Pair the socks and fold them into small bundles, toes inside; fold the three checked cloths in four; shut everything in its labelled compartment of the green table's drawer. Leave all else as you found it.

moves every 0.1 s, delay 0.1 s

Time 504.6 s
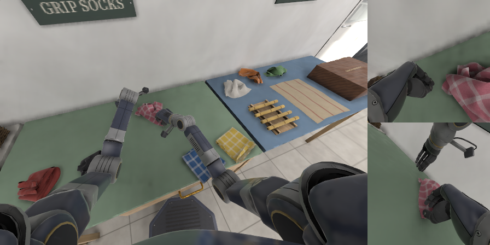C552 R464647367469591529434458561012t515533624i521560625m504560626r488561622l473563609e541629274 L417638383491599508571512430000t512458623i522451625m503449626r487449622l472447609e429614286

hold
Lm501501500
Li501498501
R501500499 L500499497500501500500t501500500i501495502m501499500r500498500l500498500
R501501499 L498497495500503500500t501510501i502487503m500492501r500491501l499491501
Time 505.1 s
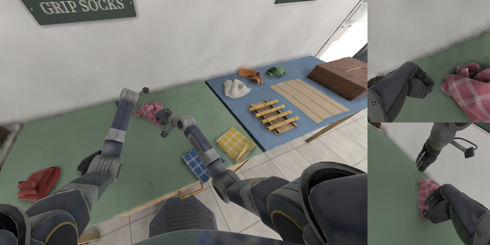C552 R464647367469591529434458561012t515533624i521560625m504560626r488561622l473563609e541629274 L418638384491599509571513431000t513458623i522451625m503449626r488449622l472447609e429614286

R502502497 L497495493501505501500t501522501i501479502m499482501r500480501l499481501
R502503496t500498501 L496494491502507502500t500523500i501479500m500481500r500483500l501484500
R502503495 L496493488502509502500t500516500i499485499m501488499r500491499l501490499
R503502493 L495493486502511501500t500507500i498493498m501492499r500493499l501493499
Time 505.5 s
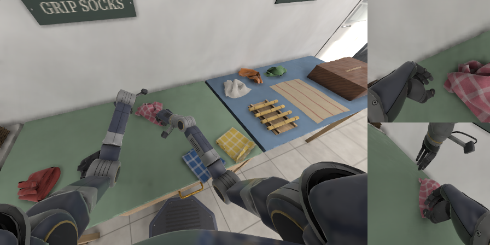C552 R465647366469590529434457561010t515536624i521560625m504560626r488561622l473563609e541630274 L416637381490599511566515426028t514476624i523431628m503434627r487432622l471430610e427617282

R503502491t501495502 L495493484502513501500t501502500
R504502490499501499500t501494502 L495492482503514501500t501500500i499500499
R504502487t501493502 L495492481504514501500
R505503485499501499500t501492501 L494492480503514501500t500499501
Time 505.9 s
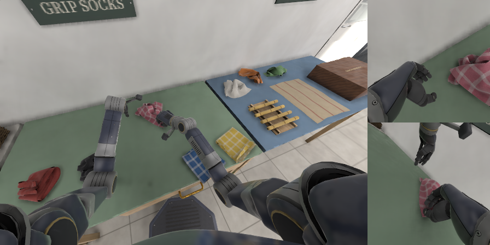C552 R466647363469591529434458562008t515537624i521560625m504560626r488561622l473563609e542631271 L414634375491598516550519415042t514482624i521425626m504426626r487426621l472424609e425622273

R505503483499502500500 L495492479503514502500t501499501i500501500
R506503482t500491501 L495492478504514502500
R506502481499501499500t500491502 L496493477503514501500
R506502480499502499500t500491502 L497492476503514501500
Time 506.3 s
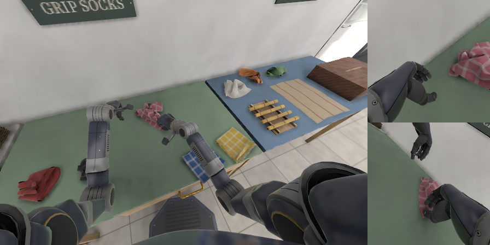C552 R468647357470591529435458564009t515536624i521560625m504560626r488561622l473563609e544632265 L411630366493597524530525408041t515481625i521425626m504426626r487425621l472424609e425627263

R506503480 L497493475503514501500
R507503480499501499500 L498494475503514501500
R506503479499502499500 L500494476503514501500
R506503479t500492502 L501495475504514500500
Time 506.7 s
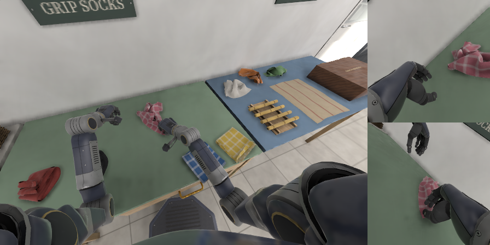C552 R471647349471591530437459566011t515534624i521560625m504560626r488561622l473563609e547634258 L410627356497596530510530405041t515481625i521426626m504426626r487425621l472424609e426630254

R506503479500502500500 L501495473504514499500
R505503478 L501495472504514499500
R505504476499502500500 L502496472504515500500
R505504476499502499500 L504496471504515499500
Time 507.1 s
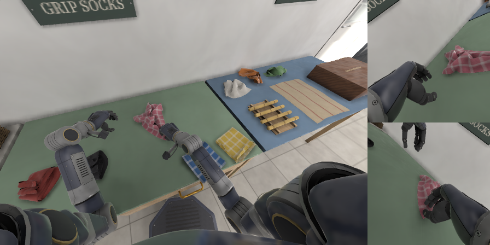C552 R473647341472591531439458567011t515534624i521560625m504560626r488561622l473563609e550634251 L410625345505593536490536407041t515481625i521426626m504426626r487425621l472424609e430632247

R504503475499502499500 L505496470503514499500
R504503475 L504497470503513499500
R504503478500501500500 L504498473503512499500
R503503482500501500500 L504498478502510500500
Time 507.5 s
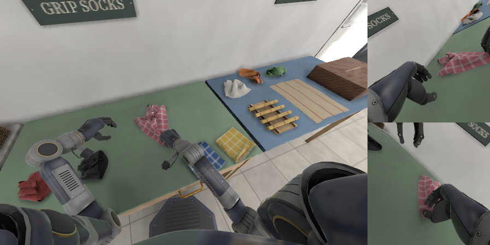C552 R475647331473591531441459569011t515534624i521560625m504560626r488561622l473563609e555634243 L412623332514591540471542414041t515481625i521426626m504426626r487425621l472424609e433633243

R502503487499501500500t501491501 L503499486501506500500
L502500494
L501500498499501499500
Rt501492502
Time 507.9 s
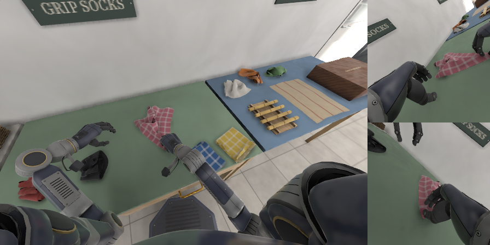C552 R475647327474591532442459570012t515533624i521560625m504560626r488561622l473563609e557633239 L413623326517590541463544418041t515481625i521426626m504426626r487425621l472424609e435633242

hold
L502500505
Rt501493502 L505502515
L507503527500499500500
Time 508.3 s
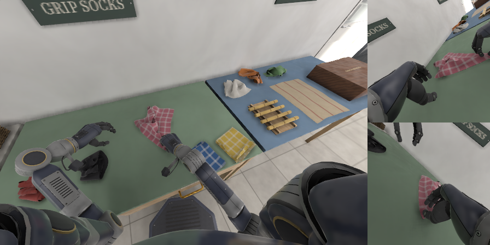C552 R475647327474591531442459570012t515533624i521560625m504560626r488561622l473563609e557633239 L414623327518590540463544418041t515481625i521426626m504426626r487425621l472424609e434633242

L509505536500498501500e487497508
L511506540500498501500
Rt501493501 L512507540500498500500
L512508538500498500500
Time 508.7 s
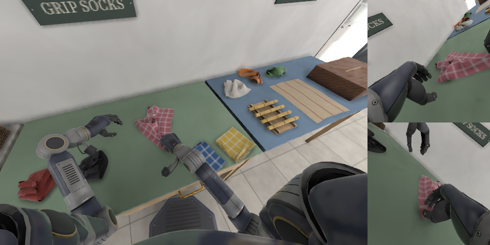C552 R475647326474591531442459570012t515533625i521560625m504560626r488561622l473563609e557633239 L417625342517590539464543417041t515481625i521426626m504426626r487425621l472424609e429632246

L511509535500498501500
L511509532501498501500
L511509529501498500500
L511510526500498500500
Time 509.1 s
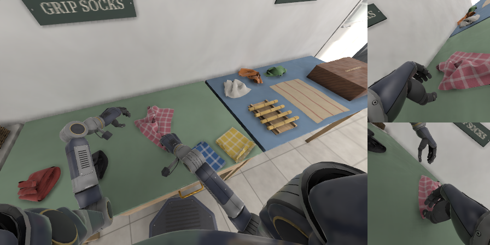C552 R475647326474591531442459570012t515533624i521560625m504560626r488561622l473563609e557633239 L422630357516591539466542416041t515481625i521426626m504426626r487425621l472424609e425630253

L510511523500498500500
Rt501494501 L510511520500497501500
L511513517
L511514515499498501500
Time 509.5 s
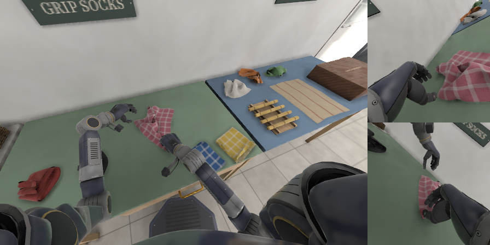C552 R475647326474591531442459570012t515533624i521560625m504560626r488561622l473563609e557633239 L426635368514591539469541415041t515481625i521426626m504426626r487425621l472424609e424628258

L510514513498498501500
Rt501494502 L507514509499498500500
L504513504
L502511500500499500500
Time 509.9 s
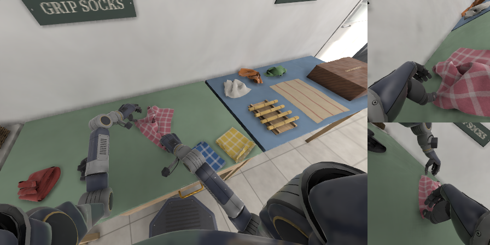C552 R475647326474591531442459570012t515533624i521560625m504560626r488561622l473563609e557633239 L430641374513592537471539413041t515481625i521426626m504426626r487425621l472424609e424628260

L501510500
L500509500
L500506500
L500503499
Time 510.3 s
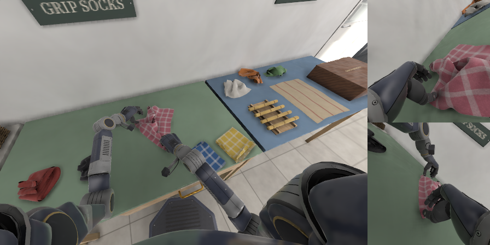C552 R475647326474591531442459570012t515534624i521560625m504560626r488561622l473563609e557633239 L431646374513592537471539413040t515481625i521426626m504426626r487425621l472424609e425628260

hold
hold
R500504498 L499502495500499500500
L497502490500498500500t499502500
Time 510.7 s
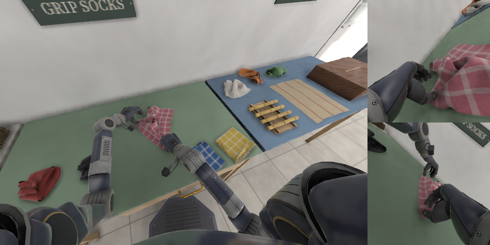C552 R475647326474591531442459570011t515534624i521560625m504560626r488561622l473563609e557633239 L430646374512592537471539413039t515479624i521426626m504426626r487425621l472424609e425628260

R501504497 L495502484500497500500
R502504496t500493501 L494501480500496500500t499505500
R502504495 L493501477500495500500
R502503495 L494501477501495500500t500506501
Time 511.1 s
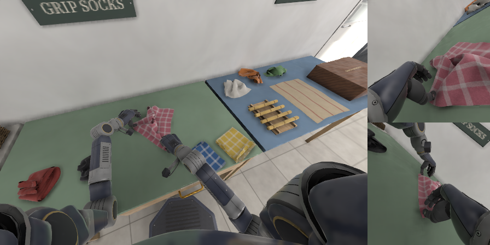C552 R476647326473591531442459570010t515535624i521560625m504560626r488561622l473563609e558633238 L428646367510592538476540411037t515478624i521426626m504426626r487425621l472424609e428630254

R502503496 L494501477500495500500t500506501
R502503496 L495501477500495500500t500506501
R502503496t500492502 L495502477500495500500t501507501
R502503496t500491502 L496502476500495500500
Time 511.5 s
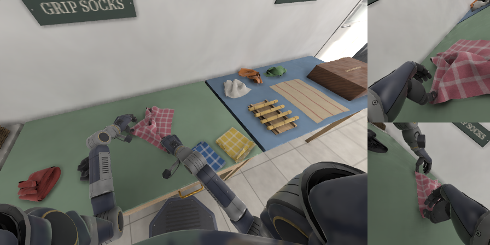C552 R476647324473591531442459570010t515535624i521560625m504560626r488561622l473563609e558632237 L425646358507591540483541410038t514479624i521426626m504426626r487425621l472424609e435633246

R502503496 L496502476500495500500
R502503495 L497502476500495500500
R502503495 L497502476499496500500t500508501
R502503495 L498502477499496500500
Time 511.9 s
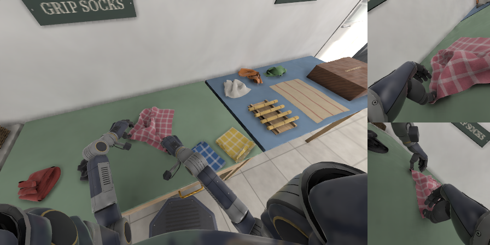C552 R477647323473591531442459570011t515534624i521560625m504560626r488561622l473563609e559632236 L424646348504591541490541409039t515479624i521426626m504426626r487425621l472424609e443634238

R502503496500501499500t499491502 L498503477500496500500
R502503496 L499503476500496500500t500507500
R502504495 L499503475499495499500t500508500
R502504495 L499503476499495499500
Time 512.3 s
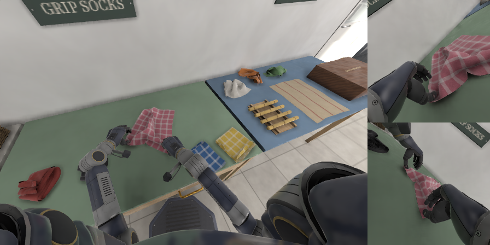C552 R478647322474591532442459571011t515534624i521560625m504560626r488561622l473563609e560632235 L423646339502591541495541409039t515479624i521426626m504426626r487425621l472424609e452633231

R502504495 L500503476499496500500t500509501
R502503495 L501502476499496500500e526493487
R501503495t500490502 L501503476500496500500
R501504496499501500500 L501503477500496500500
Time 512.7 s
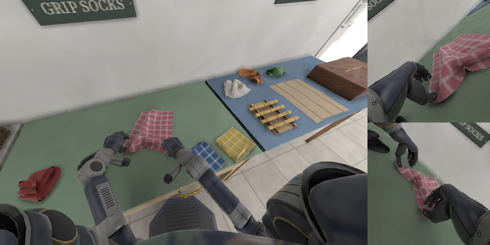C552 R478647321474591532442459571011t515534624i521560625m504560626r488561622l473563609e560631234 L422646329499591541502541409040t515480624i521426626m504426626r487425621l472424609e461631225

R501504496t500490501 L501503481499497500500t500509500
R501504496 L501503486499498500500
L501503492
hold
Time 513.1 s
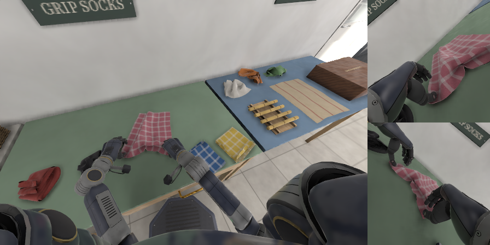C552 R478647320474591532443459571012t515533624i521560625m504560626r488561622l473563609e561631233 L423646322497591541505541409040t515480624i521426626m504426626r487425621l472424609e469628220

Rt501491502
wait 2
R501504499t501492502 L500503500t501509501
R501504500 L501503501 B499500501
R502504502 L502503503 B497501502
R503504503t501492502 L503503504 B496502502
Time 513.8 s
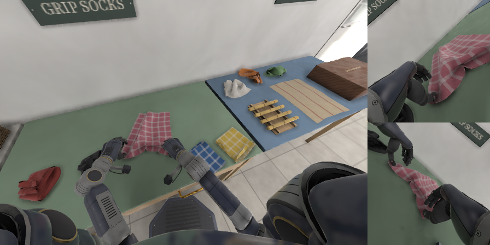C552 R479647320474591532443459571012t515533624i521560625m504560626r488561622l473563609e561631233 L423646322497591541505541409041t515481624i521426626m504426626r487425621l472424609e470627220

R503504503500501499500 L503503505 B496502502
R503504504 L504503506500501499500 B495502503
R504504506 L505503507 B493502504
R505504507499501500500 L505503509500501500500 B493502505
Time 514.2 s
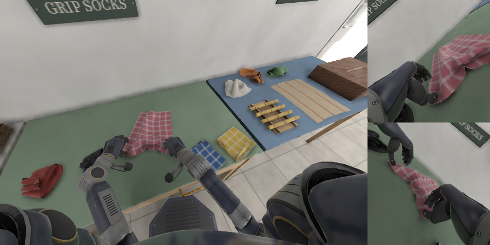C552 R480647322475591532444459572012t515533624i521560625m504560626r488561622l473563609e560631233 L424646325497591541505541409041t515482624i521426626m504426626r487425621l472424609e468628220

R506504507t501492502 L506503510500501500500t501507502 B492503505
R506504509500501500500 L507503511500501500500 B491504506
R506504509500501499500t500492502 L507504512t500507501 B490504506
R507504510500501499500 L507504513500502499500 B490503506
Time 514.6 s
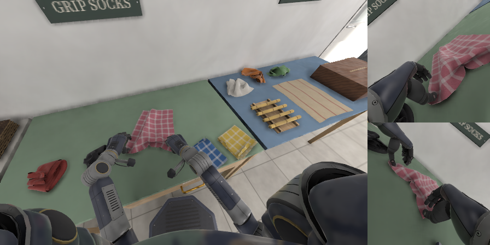C552 R482647326475591533445459573012t515533624i521560625m504560626r488561622l473563609e559632234 L427646330498591541504541409040t515481625i521426626m504426626r487425621l472424609e465630222

R508504511499502500500 L508504514 B489504507
R509504512 L510504515500502500500t500508500 B488504508
R509504512500502499500 L510504516 B487505508
R509504513 L510504516500502500500t500508500 B487505508
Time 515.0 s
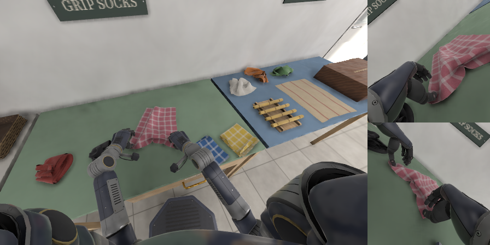C552 R486647331475591533446459574011t515534624i521560625m504560626r488561622l473563609e558632236 L430646336499591541501541409040t515480625i521426626m504426626r487425621l472424609e460631224

R510504513499501500500 L510503517 B487505508
R510504514499502500500 L511503518500502500500 B486505509
R511504514 L512503518500502500500t499509500 B485505510
R512504514500502499500 L512503518500502499500 B485505510
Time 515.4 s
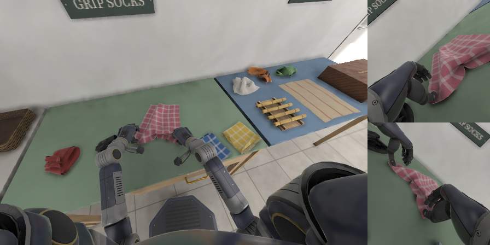C552 R490647337476591534448459575011t515534624i521560625m504560626r488561622l473563609e556633238 L435646344500591541499541409040t515480625i521426626m504426626r487425621l472424609e453633229

R512504514500502500500 L512503519500502500500 B485506509
R512504515499502500500 L512503519500502500500 B484506509
R512504515499502499500 L513503519500502500500 B484506510
R512504514500502499500 L513503519500502500500 B484506511
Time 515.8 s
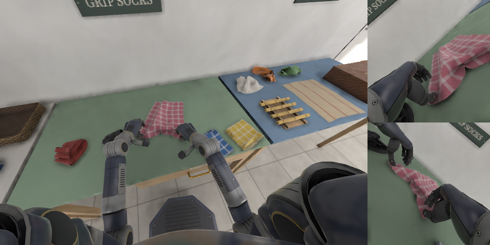C552 R495647344477591534451459577011t515534624i521560625m504560626r488561622l473563609e553633241 L440646352501591541496541409040t515481624i521426626m504426626r487425621l472424609e445634235

R512504514500502500500 L513503519500502500500 B484506510
R513504515499502500500t502491501 L513503519500502500500 B484505510
R513504515499502500500 L514503518500502500500e482497518 B484505510
R513504514500502500500 L514503518500502500500 B484506510
